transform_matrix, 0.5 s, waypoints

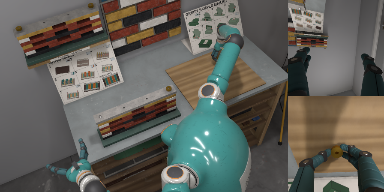R 126 -796 56, 0 0 -100, 65 76 1, 22, tips 0 -20 146, 12 18 147, -12 21 147. L 433 348 461, 88 -41 -24, 42 91 0, 126, tips 0 75 145, 12 -74 147, -12 -74 147. Base. Camera -159 679 1421, 34 -55 -76, -90 -42 -10
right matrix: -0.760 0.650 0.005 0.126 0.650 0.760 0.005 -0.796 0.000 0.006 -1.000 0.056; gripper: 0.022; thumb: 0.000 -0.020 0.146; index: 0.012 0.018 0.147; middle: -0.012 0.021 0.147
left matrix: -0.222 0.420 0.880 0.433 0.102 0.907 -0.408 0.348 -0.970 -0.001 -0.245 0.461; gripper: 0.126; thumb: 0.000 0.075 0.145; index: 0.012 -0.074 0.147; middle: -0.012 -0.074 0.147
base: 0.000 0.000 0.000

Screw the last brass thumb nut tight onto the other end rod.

right matrix: -0.956 0.294 0.010 0.192 0.294 0.956 0.000 -0.681 -0.010 0.003 -1.000 0.122; gripper: 0.007; thumb: 0.000 -0.002 0.138; index: 0.012 0.005 0.143; middle: -0.012 0.007 0.142
left matrix: -0.221 0.421 0.880 0.433 0.101 0.907 -0.408 0.348 -0.970 -0.001 -0.243 0.461
